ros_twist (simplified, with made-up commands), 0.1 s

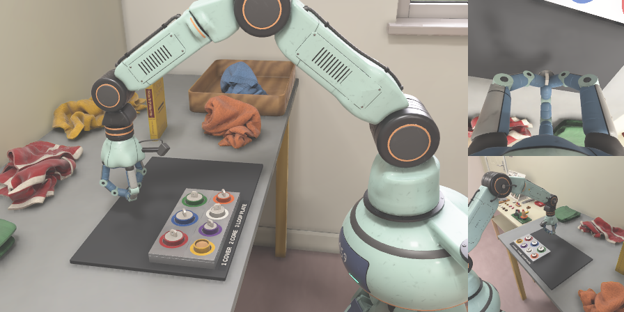R 537 -166 67, 0 0 -100, 66 75 0, 2, tips 0 -10 133, 8 6 134, -6 3 132. Base. Camera 484 840 633, -17 -88 -44, -98 20 -3

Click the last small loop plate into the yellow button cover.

twist: {linear: {x: -0.125, y: 0.174, z: 0.009}, angular: {x: 0.00, y: 0.00, z: 0.00}}
gripper: {position: 0.000}
thumb: {thumb_x: 0.000, thumb_y: 0.000, thumb_z: 0.000}
index: {index_x: -0.015, index_y: -0.010, index_z: -0.015}
middle: {middle_x: 0.000, middle_y: 0.000, middle_z: 0.000}
cmd_vel: {linear: {x: 0.000, y: 0.000}, angular: {z: 0.00}}
